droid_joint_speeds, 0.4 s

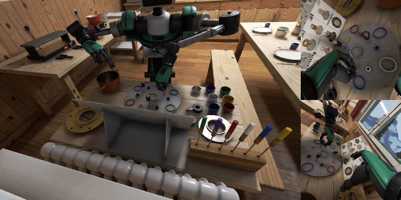R joints 79 76 -42 107 113 -65 -28, 545 -250 944, 14 21 -97, 55 79 25, 96, tips 15 -12 123, 23 106 124, 6 106 125, -10 40 67, -21 39 60. L joints 120 37 -105 108 88 -63 28, 507 48 783, -23 21 -95, -69 65 31, 19, tips 15 -30 124, 24 -64 125, 6 -64 125, -10 -42 57, -22 -41 51. Torso joints 115. Base. Camera 1156 60 1261, -73 -12 -67, -9 99 -7

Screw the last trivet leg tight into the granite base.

[0.00, 0.00, 0.00, 0.00, 0.00, 0.00, 0.00, 0.00, 0.000, 0.000, 0.000, 0.000, 0.000, 0.000, 0.000, 0.000, 0.000, 0.000, 0.000, 0.000, 0.000, 0.000, 0.000, -0.27, -0.13, 0.27, -0.37, 0.64, -0.27, -2.47, 0.95, -0.001, 0.008, 0.001, -0.001, -0.005, 0.000, -0.001, -0.003, 0.000, 0.000, 0.000, 0.000, 0.000, 0.000, 0.000, 0.001, 0.000, 0.000, 0.000]
